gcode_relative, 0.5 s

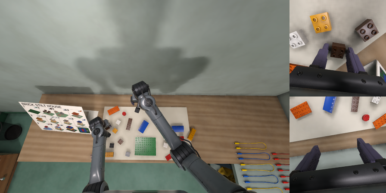R 462 23 1045, 0 0 -100, 0 100 0, 94. L 329 303 830, 0 0 -100, -54 84 0, 46. Base. Head 0 68. Camera 217 0 1765, 37 0 -93, 0 -100 0

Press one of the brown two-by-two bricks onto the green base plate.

T2 G91 G1 X-0.4 Y0.5 Z-1.0 A0.0 B0.1 C-0.2 S0.0
